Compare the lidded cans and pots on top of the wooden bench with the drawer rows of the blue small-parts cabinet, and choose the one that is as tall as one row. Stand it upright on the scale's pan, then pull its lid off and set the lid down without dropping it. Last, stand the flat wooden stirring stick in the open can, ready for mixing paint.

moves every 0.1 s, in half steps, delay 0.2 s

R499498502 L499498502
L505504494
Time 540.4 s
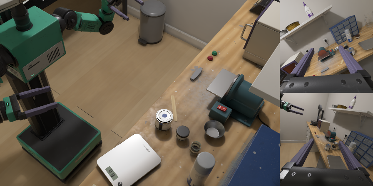C551 R439688397588507546547482413080e357744396 L505680504573507432435540435080e461745564

L513512482502500504500
L527526463503500510500
L544540441505502514500
L552550427506502515500
L554554423506502515500
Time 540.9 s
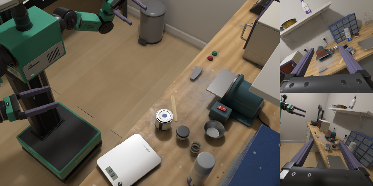C551 R439688397588507546547482413080e357744396 L511685496572513432432537436080e462743565

L553556422505502516500
L550558423505502516500
L543564422507500518500e530460490
L536570425506502519500e533472472
L532574424506502522500e536496452
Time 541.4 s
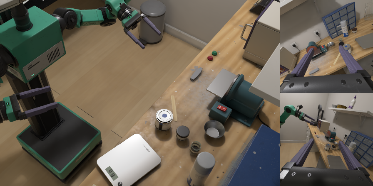C551 R439688397588507546547482413080e357744396 L525701475568529432427530439080e468732566

L526576422506502522500e534514433
L518576422509502522500e530522425
L513580422509504522500
L510582423509504524500
L506582425509502524500
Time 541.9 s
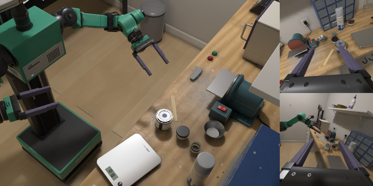C551 R439688397588507546547482413080e357744396 L533722454559547434420519442080e476735550

L500582426510502527500
L496584428510502530500
L494570441510502527500
L494548458507502520500
L494524478504502511500
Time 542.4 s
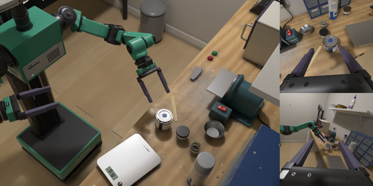C551 R439688396588507546547482413080e357744396 L534744435543566439417503445080e479737530

R496498505 L495508494
hold
hold
hold
hold
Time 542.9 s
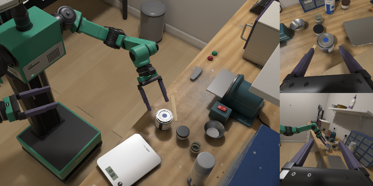C551 R439688397588507546547482413080e357744396 L533748432539570440416500446080e479737526

hold
L500496503
hold
hold
L499500502
L505510494
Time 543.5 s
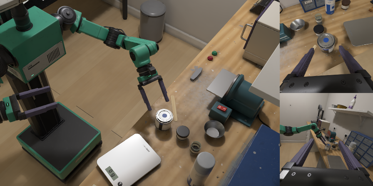C551 R439688397588507546547482413080e357744396 L533747432539570440416500446080e479737526

L512522481
L518534469
L523544462
L524548461
L525546463
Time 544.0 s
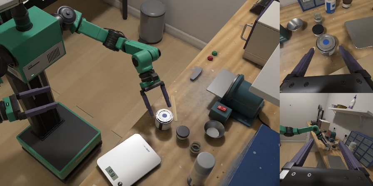C551 R439688397588507546547482413080e357744396 L537755426539570440416500446080e478737520

L521538468
L515528476
L508514489
hold
hold
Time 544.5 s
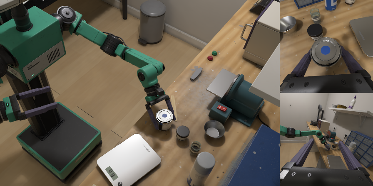C551 R439688396588507546547482413080e357744396 L542764418539570440416500446080e477735512

hold
L498498503499500502460
L499498502499500502460
L499498502500500500460
L499498502500500500490
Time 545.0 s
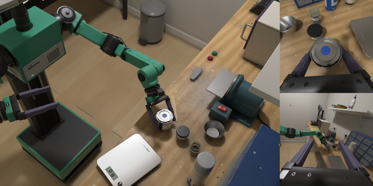C551 R439688397588507546547482413080e357744396 L542764418539570440416500446071e476736512

R502500501 L499496502500500500490
R508510499499502502500 L499484502500502500490
R520522497499504504500 L497464500498504499500
R538542493501506508500 L490436493498508499500
R552560487502510511500 L479418482500512500500
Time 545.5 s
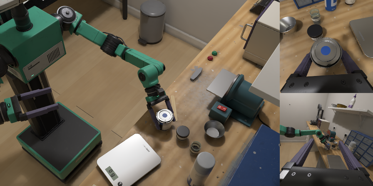C551 R441691396589509545546483413080e357744397 L542761418538570439415500447071e477734512

R562572484502512514500 L461434456500514500500
R564576481501512516500 L443462433500514500500
R566576479501512516500 L435484419500514500500
R566576479501512516500 L434492418498516499500e475484439
R566574482501512516500 L432494420498516499500
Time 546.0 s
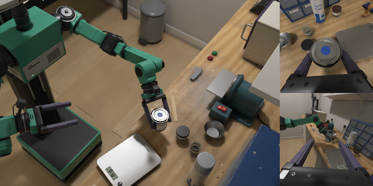C551 R458709391591519537539490409080e359747398 L532749404530570435409500458071e476726502

R566574484499512514500 L431496422498514499500
R566574482499514514500 L434496424498514499500
R566574482501514516500 L438502429500514500500
R566574482501514516500e547504507 L454520448500512500500
R566574482502512514500 L470538473498508499500
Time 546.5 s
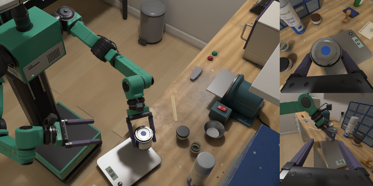C551 R476730385591532528531496405080e367747398 L515749382521570431404500471071e467718486

R565572483500512513500 L488540493498506499500
R561566488499512514500 L498530506499504502500
R544550491499510512500 L496520509
R528530493500508507500 L494512508e502502501
R511514498 Le505500504
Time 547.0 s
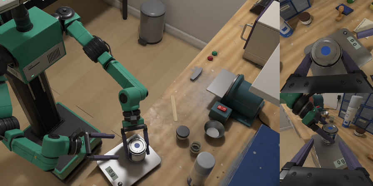C551 R492748381588543520522500403080e379747400 L512759378517569430403499476071e462713481

L494498508
hold
hold
hold
hold
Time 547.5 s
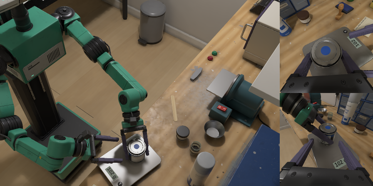C551 R494750380588544518520500402080e380747401 L511760377517569430403499476071e462713481

R498496503
R496494505
hold
R499496504
hold
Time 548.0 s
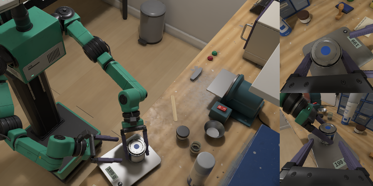C551 R494750380588544518520500402080e380747401 L511760377517569430403499476071e462713481

hold
L497498508500500500510
hold
hold
hold
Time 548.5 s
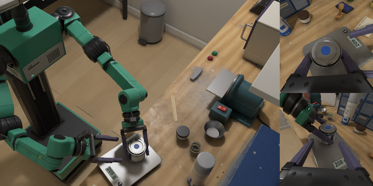C551 R494750380588544518520500402080e380747401 L511760378517569430403500476071e462713481

R502500504 L500494507
R515506506 L497484510e510526510
R531514508 L495470514e513546520
R550524513 L493458520501502498500e514536521
R562528514 L493448522e514514518
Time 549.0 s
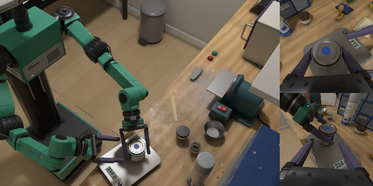C551 R497752381588544519521500402080e383746402 L511756378517569430403500476080e464718483

R566532514 L493454520e511502516
R562530514 L494464515
R549524511
R536516509 L496492505
R518508503
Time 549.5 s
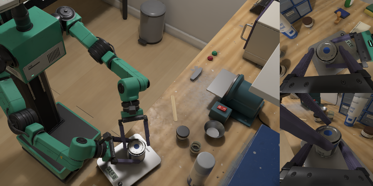C551 R513760384588544519521501402080e397742407 L510747382517570430403500476080e467721487

R503502502
hold
hold
hold
hold
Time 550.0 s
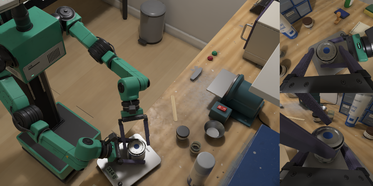C551 R516761384588544518520500402080e400740408 L510747382517570430403500477080e467720487

L496498505
L495498506
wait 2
R498498503500500500460 L498498503500500500460
R498498503500500500460 L498498503498500499460
R498496503500500500460 L498498503498500499460
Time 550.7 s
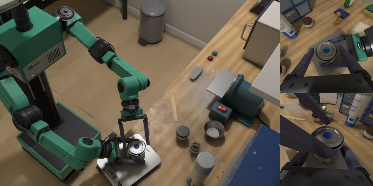C551 R516761384588544518520500402080e400740408 L510747382517570430403500476080e467721487

R498496503498500499490 L499498504500500500460
R498496503498500499490 L496498505500500500490
R498496503500500500490 L496496505500500500490
L498490503500500500490
L498482503
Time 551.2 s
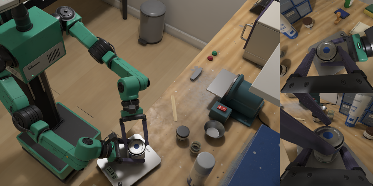C551 R516761384588544518520500402070e400741408 L510747382517569430403500476070e467722487

L496470505
L495462504
L495466506499500502490
L498476506500500500490
L498488506500500500490
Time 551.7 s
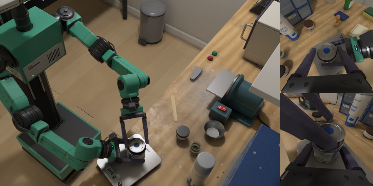C551 R516761384588544518520500402070e400740408 L510741382517569430403500477069e467718487

hold
hold
hold
hold
R498496503498500499510
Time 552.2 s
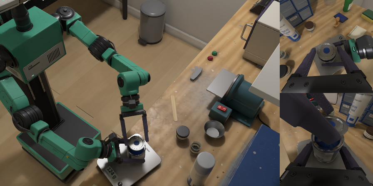C551 R516761384588544518520500402070e400740408 L510739382517569430403500477069e467717486

hold
hold
hold
R496498502 L500500507
R487494500 L508500516
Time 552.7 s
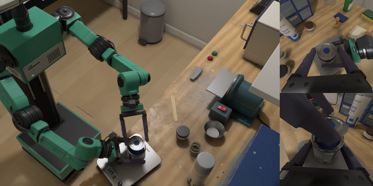C551 R516761384588544518520499402080e400741408 L510739382517569430403500477069e467717487

R475488497 L519500532
R456478492 L534500555
R439468492 L548500576
R427462491 L557504585
R427458491501496498500 L558510586
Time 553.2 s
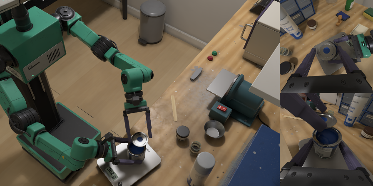C551 R509758382588544518520499402080e391744405 L516740390517569430403500476069e472722494

R439452492504488495500 L553528579
R454446495503480492500 L547550567500498500500
R464442498506476489500 L534576545e497542525
R470442500504474488500 L518588526e489544514
R472444501504474488500 L505582514e490536507
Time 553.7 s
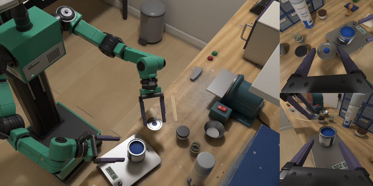C551 R494746380588540526529500404080e383744400 L530748410517569430403500476069e476731506

R474450501503476490500 L501564508
R482462501503482492500 L499544504
R488476503504490495500 L498530503
R493488502501496498500 L498516503
hold
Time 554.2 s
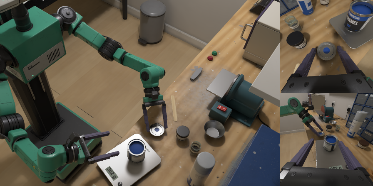C551 R488734380584531545547500412080e386738398 L532766412517569430403500476069e474738508

hold
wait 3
R498500503 L497498500
hold
hold
L499496502
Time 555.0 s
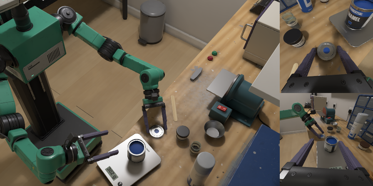C551 R487733380583531546548500412080e386738398 L532768412517569430403500476069e473738507

L499498502
L499502502
L498506503
L498508503
L498506503
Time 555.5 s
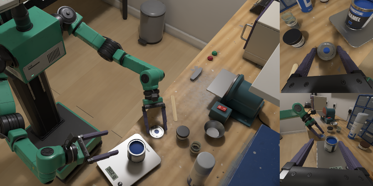C551 R487733380584531546548500412080e386738398 L532768412517569430403500476069e473738507

L498498503
hold
L499498502
hold
hold
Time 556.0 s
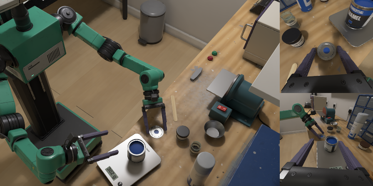C551 R487733380583531546548500412080e386738398 L532769412517569430403500476069e473739507

hold
L499498502500500500511
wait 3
L498496503
L498484503
L498468506
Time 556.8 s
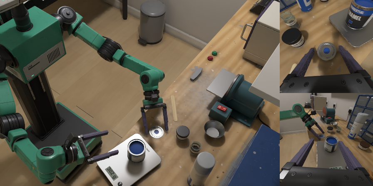C551 R487733380584531546548500412080e386738398 L532769412517569430403500476080e473738507

L508450523503500500500
L517440548504498501500
L528444570508498503500
L536456586509496504500
L540466594510496503500
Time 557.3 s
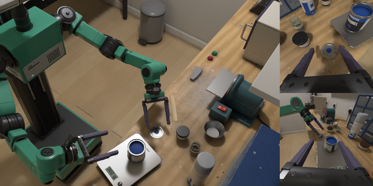C551 R487733380584531546548500412080e386738398 L535758418518571432403501475080e477734512

L540474597510496503500
L540492597510498503500
L538510596512498504500
L536530589512496504500
L533546579510496503500
